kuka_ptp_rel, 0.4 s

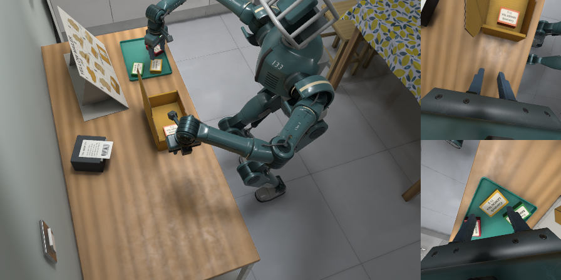R joints 110 57 -108 91 -79 89 -96, 492 -331 899, 1 0 -100, 78 63 1, 68. L joints 101 41 -83 69 -75 97 -60, 561 242 981, 3 -26 -97, -100 1 -4, 30. Torso joints 273. Base. Camera 770 920 2120, -24 -50 -83, -94 34 6

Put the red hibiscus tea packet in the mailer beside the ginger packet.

R: PTP_REL {A1 0.16, A2 7.95, A3 -1.50, A4 -5.45, A5 -2.53, A6 0.71, A7 -2.55}
L: PTP_REL {A1 0.12, A2 -0.03, A3 0.03, A4 -0.12, A5 0.05, A6 0.14, A7 -0.04}
SET_torso({t1 -1.3})
